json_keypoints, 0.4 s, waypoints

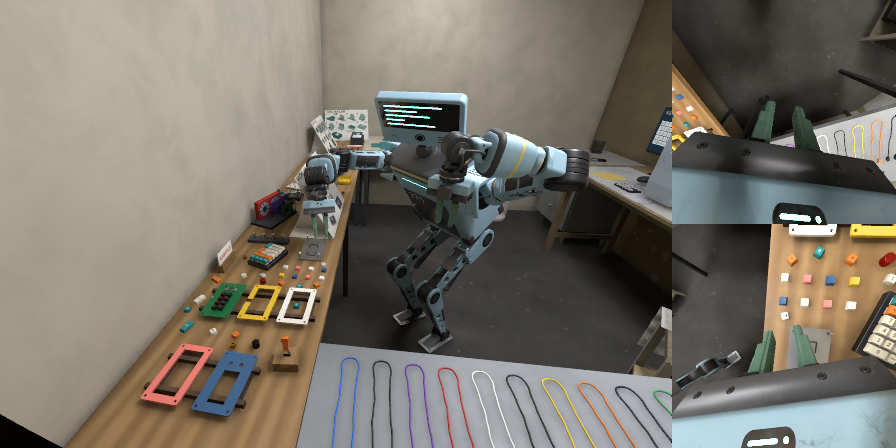R 669 52 111, 14 41 -90, 94 -34 0, 26. L 433 383 252, -1 0 -100, -34 94 0, 26. Base. Camera 1081 912 645, -43 -78 -46, -87 49 -1
{"right": {"points": [652.2, 2.7, 219.3, 647.7, 60.1, 111.5, 691.1, 44.7, 111.3]}, "left": {"points": [435.0, 382.8, 371.8, 425.5, 404.2, 251.9, 441.3, 361.3, 251.7]}, "base": [0.0, 0.0, 0.000]}

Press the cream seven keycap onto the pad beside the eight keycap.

{"right": {"points": [660.2, 26.7, 151.7, 656.4, 84.4, 44.1, 699.7, 69.0, 44.1]}, "left": {"points": [435.0, 383.0, 371.6, 425.5, 404.4, 251.7, 441.3, 361.4, 251.5]}, "base": [0.0, 0.2, 0.000]}
